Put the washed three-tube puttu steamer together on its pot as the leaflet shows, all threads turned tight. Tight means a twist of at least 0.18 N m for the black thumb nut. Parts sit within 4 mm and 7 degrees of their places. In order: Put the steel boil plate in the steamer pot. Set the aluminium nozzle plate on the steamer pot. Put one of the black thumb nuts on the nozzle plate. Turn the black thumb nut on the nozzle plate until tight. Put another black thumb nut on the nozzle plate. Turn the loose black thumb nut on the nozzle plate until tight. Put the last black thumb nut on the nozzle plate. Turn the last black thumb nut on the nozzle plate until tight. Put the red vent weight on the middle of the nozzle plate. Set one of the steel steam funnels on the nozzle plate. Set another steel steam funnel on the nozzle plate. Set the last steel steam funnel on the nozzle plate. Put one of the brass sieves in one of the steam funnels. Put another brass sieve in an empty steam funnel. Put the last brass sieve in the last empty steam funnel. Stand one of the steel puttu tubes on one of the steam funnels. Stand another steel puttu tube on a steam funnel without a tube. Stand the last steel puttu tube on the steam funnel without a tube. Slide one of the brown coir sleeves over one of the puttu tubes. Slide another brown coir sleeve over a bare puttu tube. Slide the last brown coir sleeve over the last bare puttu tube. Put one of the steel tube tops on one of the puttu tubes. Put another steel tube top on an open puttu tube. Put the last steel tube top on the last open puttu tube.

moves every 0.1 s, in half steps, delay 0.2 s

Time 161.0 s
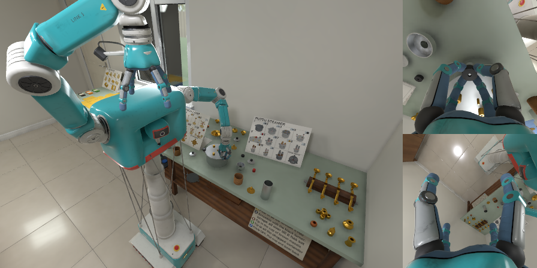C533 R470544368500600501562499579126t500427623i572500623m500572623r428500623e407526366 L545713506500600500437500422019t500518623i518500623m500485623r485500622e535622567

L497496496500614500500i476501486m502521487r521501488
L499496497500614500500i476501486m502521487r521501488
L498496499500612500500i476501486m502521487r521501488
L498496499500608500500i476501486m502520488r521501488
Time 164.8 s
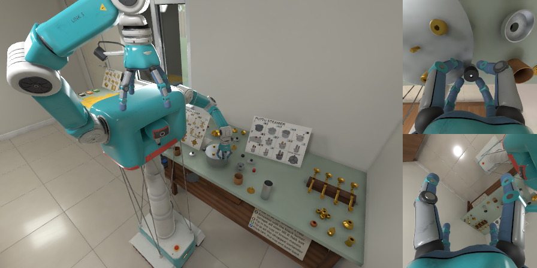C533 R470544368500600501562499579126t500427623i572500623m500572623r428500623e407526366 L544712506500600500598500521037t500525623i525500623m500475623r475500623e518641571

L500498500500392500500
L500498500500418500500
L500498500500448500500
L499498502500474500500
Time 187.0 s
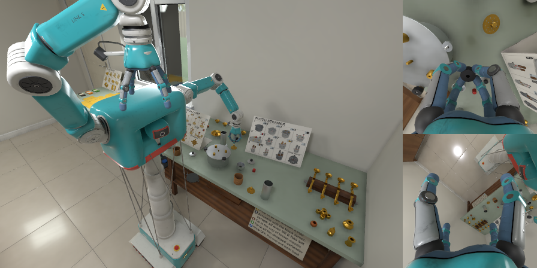C533 R470544368500600501562499579126t500427623i572500623m500572623r428500623e407526366 L567703543500600499519501598020t500514623i518500623m500480623r485500623e528600578

L457494509499468502500t501485492i476498486m503525486r519498489
L474508506500486500500t501485492i476498486m503526486r519497489
L489512503t501485492i476497486m503526486r519497489
Lt501485492i476497486m503526486r519497490
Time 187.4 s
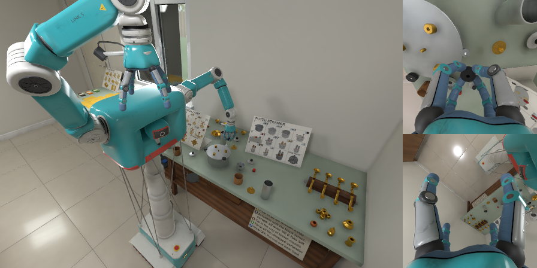C533 R470544367500600501562499579126t500427623i572500623m500572623r428500623e407526366 L557700545500600500482500598020t500514623i518500623m500480623r485500622e527589578

L499500502t501485492i475497485m503526485r518497489
Lt501485492i475497485m503526485r518497489
Lt501485492i475497485m503526485r518497489
L500498500t501485492i476497486m503526486r518497490
Lt501485492i476497485m503526485r518497490
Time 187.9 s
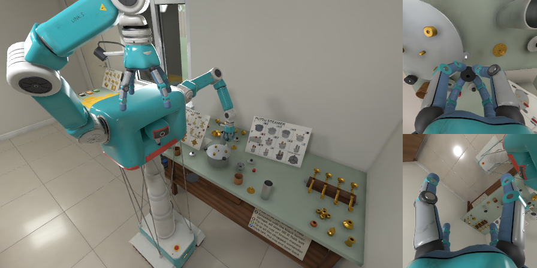C533 R470544368500600501562499579126t500427623i572500623m500572623r428500623e407526366 L556702545500600500481500598020t500514623i518500623m500480623r485500622e527591578

L496500500t501485492i475497485m503526485r518497490
L488504501t501486492i475497485m503526485r518497490
L485508503t501486492i476497486m503526485r518497490
L487512502t501486492i476497486m503526485r518497490
L491514500t501486492i476497486m504526485r518497490
L495518502t501486492i476497486m504526485r518497490
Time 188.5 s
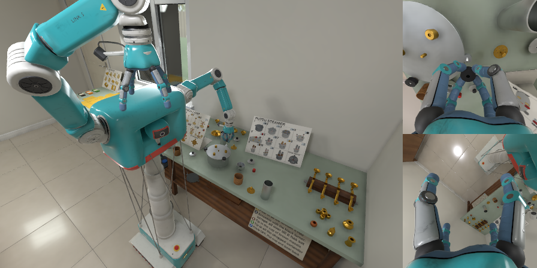C533 R470544368500600501562499579126t500427623i572500623m500572623r428500623e407526366 L555703546500600500481500598020t500514623i518500623m500480623r485500622e526591579

L497518501t501486492i476497486m504526485r518497490
L500514500t501486493i476497486m504526485r518497490
L500512500t501486493i476497486m504526485r517497490
L499514502t501486493i476497486m504526485r517497490
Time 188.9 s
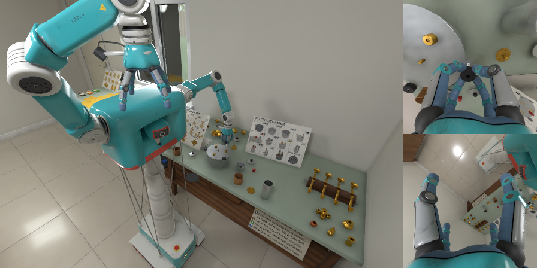C533 R470544368500600501562499579126t500427623i572500623m500572623r428500623e407526366 L553707546500600500482500598020t500514623i518500623m500480623r485500622e526596580

L499512502t501486492i476497486m504526485r517497490
L500510500t501486492i476497486m504526485r517496490
L502506501t501486492i476497486m504526485r517496490
Lt501486493i476497486m504526485r517496491
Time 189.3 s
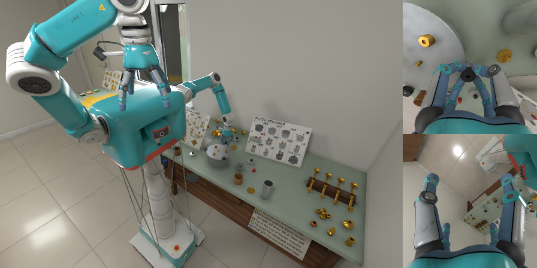C533 R469544367501600501562499579126t500427623i572500623m500572623r428500623e407526366 L553710546500600500482500598020t500514623i518500623m500481623r485500622e525599580

Lt501486493i476497486m504526485r517496491
L500500500t501486493i476497486m504526485r517496491
L500508500t501486493i476497486m504526485r517496491
L500510500t501486493i476496486m504526485r517496491
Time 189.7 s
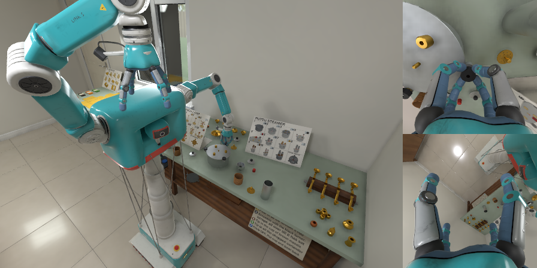C533 R469544367500600501562499579126t500427623i572500623m500572623r428500623e407526366 L553711546500600500482500598020t500515623i518500623m500481623r485500622e525600580

Lt501486493i476496486m504526485r517496491
L502504501t501486493i476496486m504526486r517496491
Lt501486493i476496486m504526486r517496491
Lt501486493i476496486m504526486r517496491
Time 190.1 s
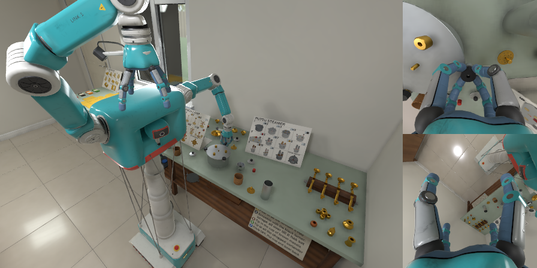C533 R469544368501600501562499579126t500427623i572500623m500572623r428500623e407526366 L553712546500600500482500598020t500515623i518500623m500481623r485500622e525602580

L503504499500526500500t501486493i476496486m504526486r517496491
L503504499500570500500t501486492i476496486m504526485r517496491
L503504499500602500500t501486492i476496486m504526485r517496491
L501504498500612500500t501486493i476496486m504526485r517496491
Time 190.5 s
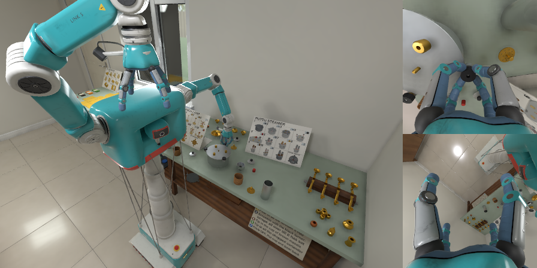C533 R469544368500600501562499579126t500427623i572500623m500572623r428500623e407526366 L553712546500600500497500600020t500515623i518500623m500481623r485500622e525602580

L501504498501614498500t501486493i476496486m504526485r516496491
L499504497501614498500t501486493i476496486m504526485r516496491
L499504497500614500500t501486493i476496486m504526485r516496491
L498504499500614500500t501486493i476496486m505526485r516496491
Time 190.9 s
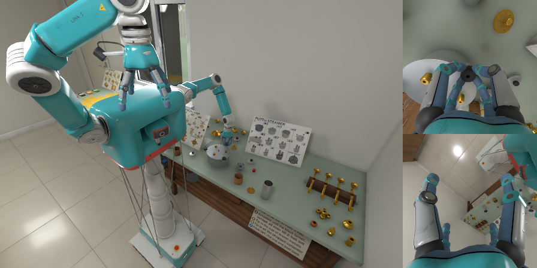C533 R469544367500600501562499579126t500427623i572500623m500572623r428500623e407526366 L554712545500600500572500570020t500514623i518500623m500481623r485500622e526601579

L498504499500614500500t501486493i476496486m505526486r516496492
L496504498501614498500t501486493i476496486m505526485r516496491
L496504500501614498500t501486493i476496486m505526485r516496491
L497504501500614500500t501486493i476496486m505526485r516496491
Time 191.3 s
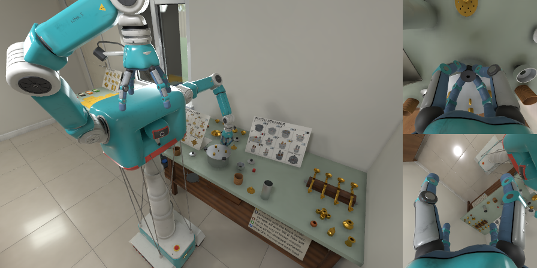C533 R469544367500600501562499579126t500427623i572500623m500572623r428500623e407526366 L554712545499600500600501492020t500514623i518500623m500481623r485500622e527600578

L496504503502614501500t501486493i476496486m505526486r516496492
L496504503502614501500t501487493i476496486m505526486r516496492
L496504503500614500500t501486493i476496486m505526485r516496491
L495502504500614500500t501486493i476496486m505526485r516496491
